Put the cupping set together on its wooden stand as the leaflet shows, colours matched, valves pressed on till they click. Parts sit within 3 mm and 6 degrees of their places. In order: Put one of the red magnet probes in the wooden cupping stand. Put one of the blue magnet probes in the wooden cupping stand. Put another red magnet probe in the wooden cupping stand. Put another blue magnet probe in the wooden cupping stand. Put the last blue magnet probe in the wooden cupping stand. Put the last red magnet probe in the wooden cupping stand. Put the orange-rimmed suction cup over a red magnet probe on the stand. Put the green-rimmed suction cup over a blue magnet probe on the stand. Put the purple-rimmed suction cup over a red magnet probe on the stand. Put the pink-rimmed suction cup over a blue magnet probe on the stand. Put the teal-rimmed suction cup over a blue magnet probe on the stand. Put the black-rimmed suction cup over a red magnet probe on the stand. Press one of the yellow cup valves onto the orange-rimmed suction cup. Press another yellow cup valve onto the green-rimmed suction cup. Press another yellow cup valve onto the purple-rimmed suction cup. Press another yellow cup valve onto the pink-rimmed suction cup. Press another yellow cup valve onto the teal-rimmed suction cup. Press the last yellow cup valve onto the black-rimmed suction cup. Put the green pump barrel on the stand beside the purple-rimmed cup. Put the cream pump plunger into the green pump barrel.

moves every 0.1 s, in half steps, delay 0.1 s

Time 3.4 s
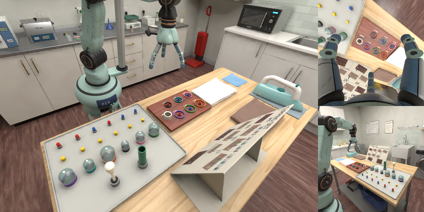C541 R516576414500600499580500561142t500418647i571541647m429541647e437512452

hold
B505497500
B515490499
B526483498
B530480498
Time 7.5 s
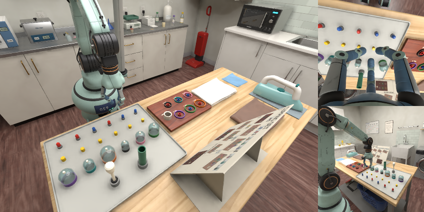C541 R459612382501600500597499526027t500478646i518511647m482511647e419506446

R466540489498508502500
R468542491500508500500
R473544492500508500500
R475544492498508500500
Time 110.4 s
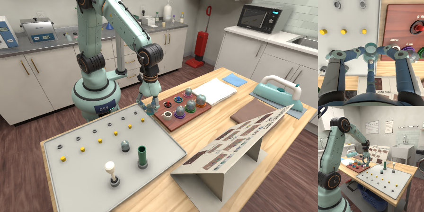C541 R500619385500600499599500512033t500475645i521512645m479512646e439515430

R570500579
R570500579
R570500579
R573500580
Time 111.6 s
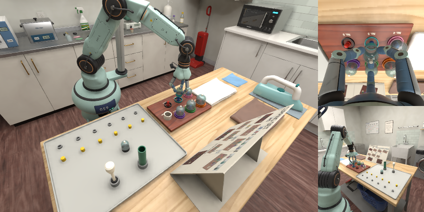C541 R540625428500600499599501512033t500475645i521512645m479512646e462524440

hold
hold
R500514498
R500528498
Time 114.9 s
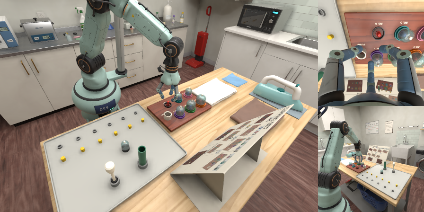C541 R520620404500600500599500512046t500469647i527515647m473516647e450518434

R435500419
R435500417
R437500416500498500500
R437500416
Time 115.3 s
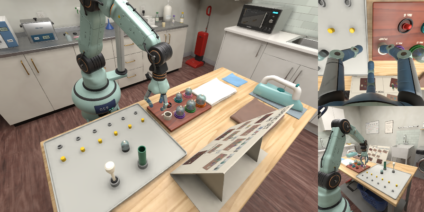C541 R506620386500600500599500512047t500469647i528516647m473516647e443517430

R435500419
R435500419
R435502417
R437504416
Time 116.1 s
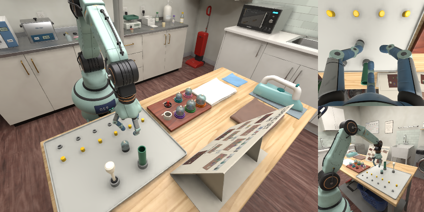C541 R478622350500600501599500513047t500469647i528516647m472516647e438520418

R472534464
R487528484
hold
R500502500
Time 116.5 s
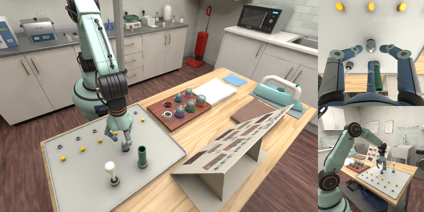C541 R472628343500600501599500513047t500469647i528516647m472516647e438524411

R500500500
hold
R500508500
R502522500
R502534500
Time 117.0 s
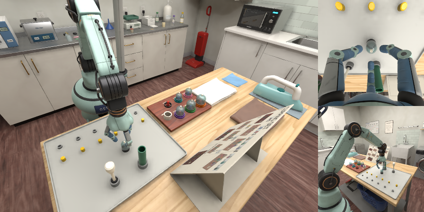C541 R472629343500600500599500513047t500469647i528516647m472516647e438524411

R500540500
R500538500
R500526500
R500516500
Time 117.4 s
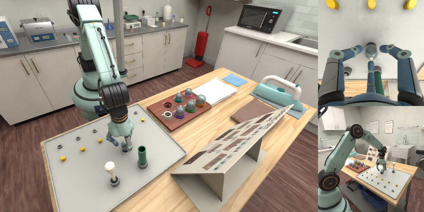C541 R473637343500600500599500513047t500469647i528516647m472516647e439527408

hold
hold
Rt500507500i495497500m506497500
Rt500503499i498499499m503498499
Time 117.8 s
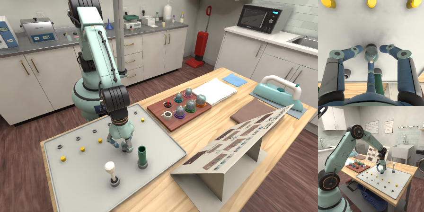C541 R473639343500600500599500513047t500469647i528516647m472516647e440528407

Rt500508497i491495497m510494496
Rt500505500i496498500m505497500
Rt500503501i498499501
Rt500499500i500500501m501500500
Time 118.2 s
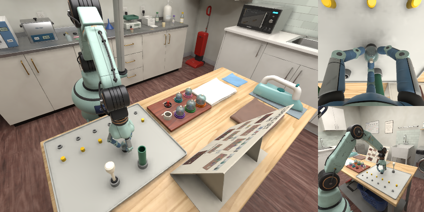C541 R473639343500600500599500513032t500476645i522513645m479512645e440527407

Rt500506497i491495496m509495495
Rt500512494i484490492m516491491
R500498500t500509496i487493494m512493494
R500482502
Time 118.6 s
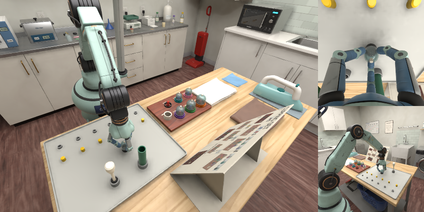C541 R473639343500600500599500513030t500477645i521512645m481511645e440527407

R503464506
R515446520t500509496m512493494
R528434538i487493494m513493494
R541444561
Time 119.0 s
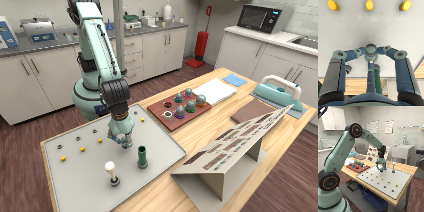C541 R474632345500600500599500513029t500477645i520512645m481511645e439524411

R552458577t500510496i485492493m514492493
R557474585t500511495i484491492m516491492
R557484587t500513495i482490491m517490491
R559492586t500513494
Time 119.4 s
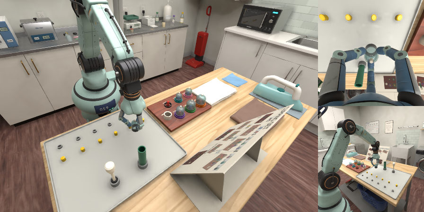C541 R485622360500600499599500513029t500477645i520512645m481511645e438518422

R559496586
R559500586i483491491
R560500588
R560500588
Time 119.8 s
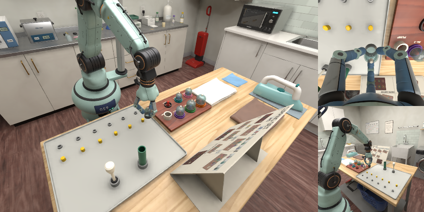C541 R498621379500600499599500513029t500478645i520512645m481510645e440516429

R562500588502502500500
R559502586
R559504586
R557508583500500500500
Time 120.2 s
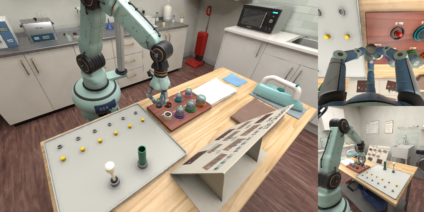C541 R511621398500600500599500512029t500478645i520512645m481510645e444516433

R552514575
R538522555
R523524533
R510516513
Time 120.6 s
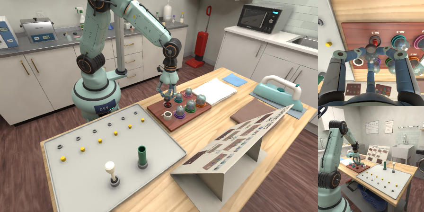C541 R522624414499600499599501512029t500478645i520512645m481510645e450518437

R503506504
hold
hold
R500514498504500499500i483490491m518491491
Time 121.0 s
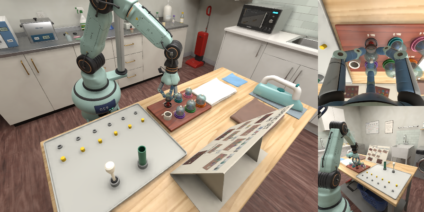C541 R523626416500600499599500512029t500478645i520512645m481510645e452519437

R499526496508500499500
R499532496
R500530500
R500522500
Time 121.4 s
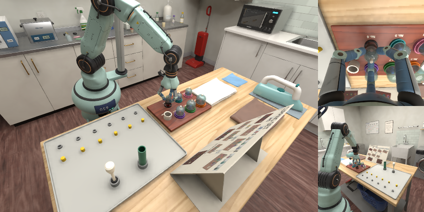C541 R523631415500600503599500512029t500478645i520511645m481511645e454520435

R500518500
R500514500
R500512500
hold
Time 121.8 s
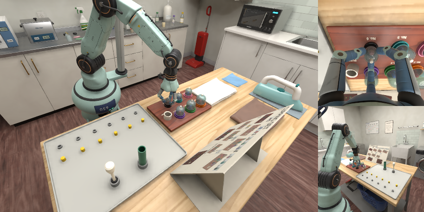C541 R523635416500600503599500512029t500478645i520511645m481511645e455521434

R500502500
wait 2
Rt500506497i491495496m509495496
Rt500501500i499500500m501500500
Rt500498500i502501500m498501500
Rt500496500i503502500m496502500
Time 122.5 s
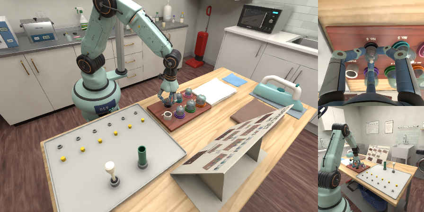C541 R523636416500600503599499512030t500477645i521512645m481511645e456522434

Rt500492500i507504500m492504500
Rt500491501i508505501m492505501
Ri505504501
Rt500497501
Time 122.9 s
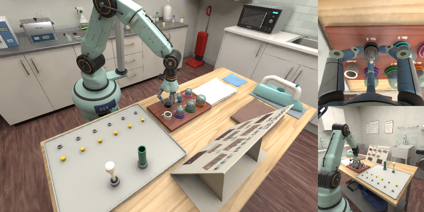C541 R523636416500600503599499512045t500469645i527515646m474515645e456522434

R500490500m498501501
R500470500
R491450493t500511500i491494500m509495500
R477436481t500502499i497498499m504498499
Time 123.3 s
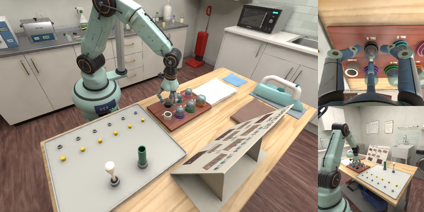C541 R523633415500600503599499512051t500466646i529517646m471517646e454521435

R458442464498500500500t500508497i489493496m511494496
R437464445t500504500i496498500m504498500
R423486433t500502501i499499501m502499501
R421498431t500500502i500500502m500500502
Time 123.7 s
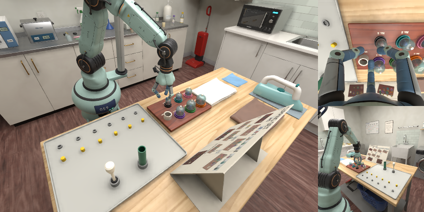C541 R514622408501600502599499512032t500475645i520512644m480512644e444515435

R421508433498500502500m500499500
R421520433t500507497i490494496m509494496
R433540441496498501500t500503500i499499500m501499500
R447562453t500505499i494496498m506497498
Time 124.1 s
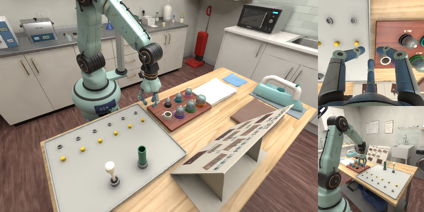C541 R497623393500600502599500512029t500476646i519511646m481511645e437513434

R465566469t500499502i504502502m497502502
R484556484
R493536495t500498501
R498516500
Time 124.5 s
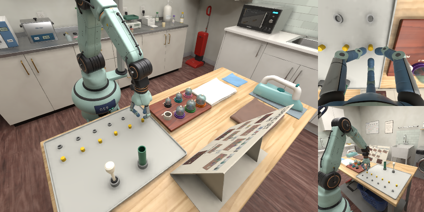C541 R488636386500600501599500513025t500478646i518510646m482510646e439516428

hold
hold
hold
R500510500
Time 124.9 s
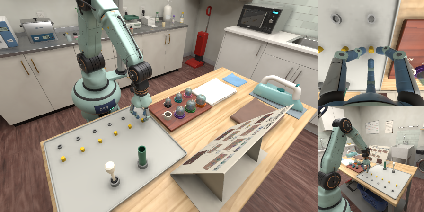C541 R488638386500600501599500513028t500478647i519511646m481511646e440516428

R500522500
R500524500
R500518500
R500510500
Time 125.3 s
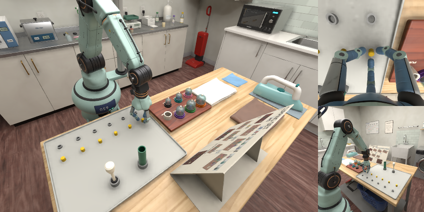C541 R488642386500600501599500513028t500478647i519511646m481511646e442518426

hold
hold
Rt500506500i495498500m504498500
Rt500504499i497499499m503499499
Rt500509496i488494495m511494495
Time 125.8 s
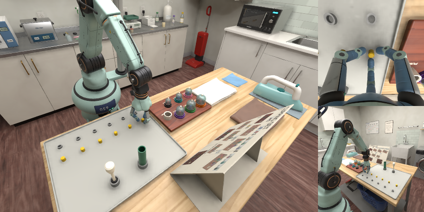C541 R488643386500600500599500513027t500479647i519511646m481511646e442518426

Rt500505500i497498500m503498500
Rt500502502m505497502
Rt500499500i499499500m501499500
Rt500508494i487492492m513493491
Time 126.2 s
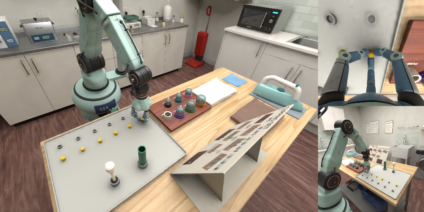C541 R488643386500600500599500513014t500485646i514508646m487508646e442518426

Rt500513491i483490488m516491487
R500496500t500512493i485492490m515492490
R500480500t500513494i484492491m515491491
R502460502t500513494m516491491
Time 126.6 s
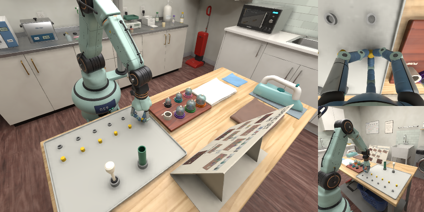C541 R488642386500600500599500513010t500486644i512506644m489506643e442518426

R511438506i483491491m517490490
R522420511t500514493i483490490m518490489
R539416516t500515492i481489488m519489487
R558422524t500517490i479488485m521487484
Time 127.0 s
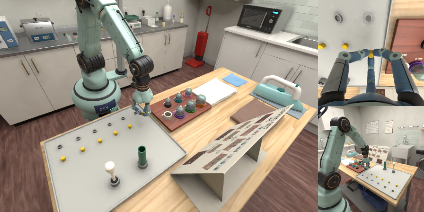C541 R491630387500600500599500513010t500487645i511506645m489506644e437514431

R573438530t500519489i477487484m523486483
R584456534
R591472539500502500500
R593484541
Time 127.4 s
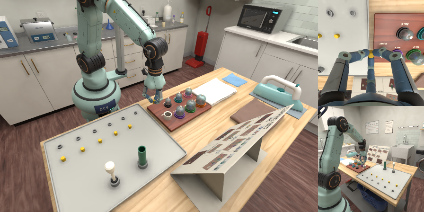C541 R506616393500600500599500513009t500487645i511506644m489506644e440514434

R595492541
R595498541
R597500540
R595502539
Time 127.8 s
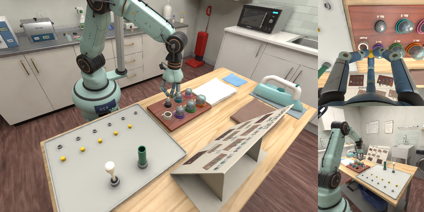C541 R526613402499600500599501512009t500487645i511506644m489506644e452520433

R593502539
R595500541
R595502541
R595504539i478488485m523486482
